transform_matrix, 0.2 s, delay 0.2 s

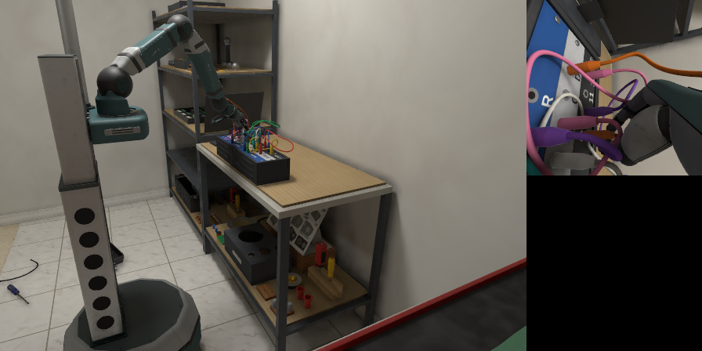R 655 238 935, 51 -21 -83, 57 81 14, 3, tips 14 34 124, 16 61 125, 7 44 71. Base. Camera -3 -1337 1339, 40 85 -35, 90 -43 0
matrix: -0.641 0.570 0.513 0.655 0.548 0.809 -0.214 0.238 -0.537 0.144 -0.831 0.935; gripper: 0.003; thumb: 0.014 0.034 0.124; index: 0.016 0.061 0.125; middle: 0.007 0.044 0.071
base: 0.000 0.000 0.000

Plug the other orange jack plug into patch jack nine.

matrix: -0.642 0.570 0.514 0.656 0.545 0.810 -0.217 0.238 -0.540 0.141 -0.830 0.933; gripper: 0.000; thumb: 0.021 0.076 0.099; index: 0.024 0.021 0.100; middle: 0.007 0.044 0.066
